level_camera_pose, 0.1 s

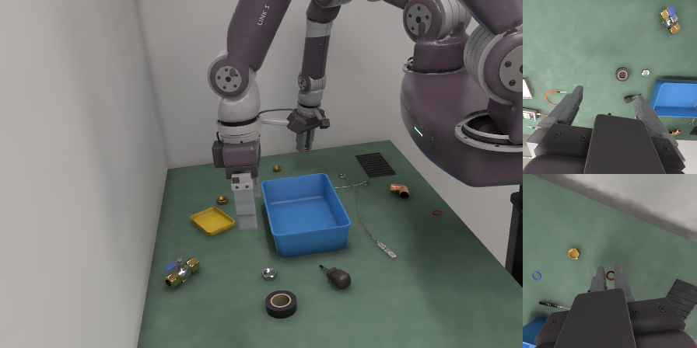R 70 607 1438, -15 97 21, 80 -1 60, 18. L -60 405 730, 0 100 0, 5 0 100, 94. Base. Camera 1476, -4 43 90, 99 10 0
R518652610485597521580499560018 L485601433500600500505500600094 B500500500

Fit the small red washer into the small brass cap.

R505652608483597519572499570016
